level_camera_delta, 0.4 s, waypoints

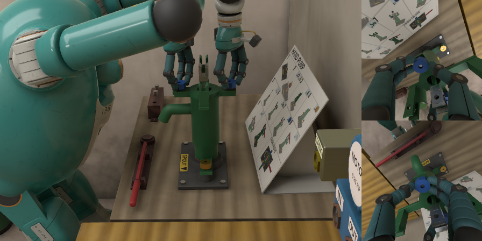R -26 504 1264, 1 100 1, 48 -1 88, 23, tips 0 -20 145, 12 19 146, -12 21 147. L 104 504 1257, 0 100 1, -62 1 -79, 24, tips 0 21 145, 12 -21 146, -12 -21 147. Base. Camera 757, -2 44 90, 100 4 0

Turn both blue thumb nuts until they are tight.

R500500501500533501485t500511496i500490497m500489497 L501499500500532500485t500488495i500510497m500508498 B500501500
